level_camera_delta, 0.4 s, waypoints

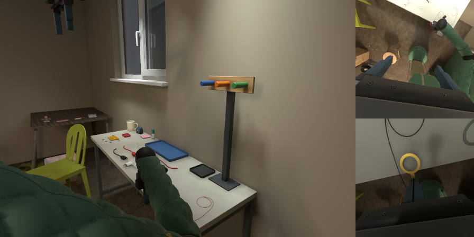R -134 552 745, 0 100 0, 60 0 -80, 1. L -412 -154 753, 0 100 0, 72 0 -70, 110. Camera 570, 0 23 97, 100 0 0

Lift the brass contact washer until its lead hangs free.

R499504500500500500499 L500500500500500500500
